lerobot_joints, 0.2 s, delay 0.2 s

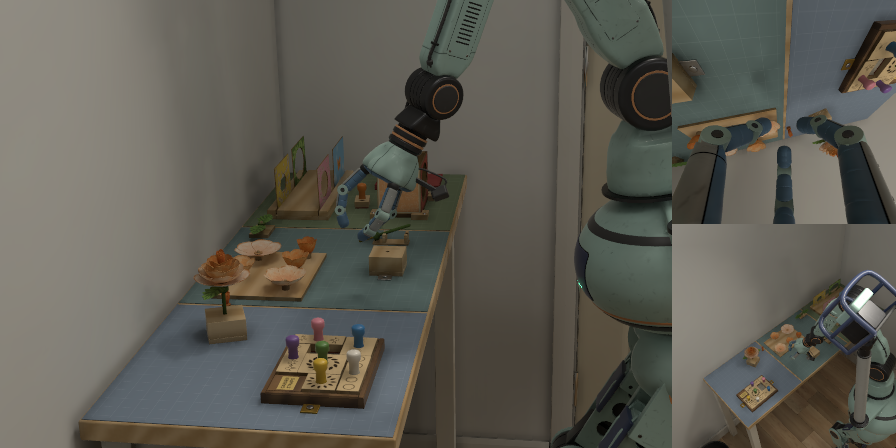R joints -14 18 135 -24 -12 -19, 431 146 931, 48 24 -85, 42 79 46, 34, tips 0 -25 146, 22 12 146, -22 13 146. Torso joints 285. Base. Camera 116 1807 1502, 20 -93 -32, -98 -19 -4
{"j1.pos": -14.5, "j2.pos": 17.6, "j3.pos": 135.2, "j4.pos": -24.4, "j5.pos": -12.5, "j6.pos": -18.5, "grip.pos": 24, "thumb_x.pos": 0.0, "thumb_y.pos": -24.9, "thumb_z.pos": 146.1, "index_x.pos": 22.2, "index_y.pos": 12.2, "index_z.pos": 146.1, "middle_x.pos": -21.8, "middle_y.pos": 13.0, "middle_z.pos": 146.3, "t1.pos": 284.6, "forward.pos": 0.0, "left.pos": 0.0, "turn_left.pos": 0.0}

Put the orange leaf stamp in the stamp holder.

{"j1.pos": -5.7, "j2.pos": 15.2, "j3.pos": 132.4, "j4.pos": -10.1, "j5.pos": -1.8, "j6.pos": -50.5, "grip.pos": 24, "thumb_x.pos": 0.0, "thumb_y.pos": -25.0, "thumb_z.pos": 146.1, "index_x.pos": 21.8, "index_y.pos": 12.7, "index_z.pos": 145.9, "middle_x.pos": -21.9, "middle_y.pos": 13.4, "middle_z.pos": 146.3, "t1.pos": 284.6, "forward.pos": 0.0, "left.pos": -0.1, "turn_left.pos": 0.0}
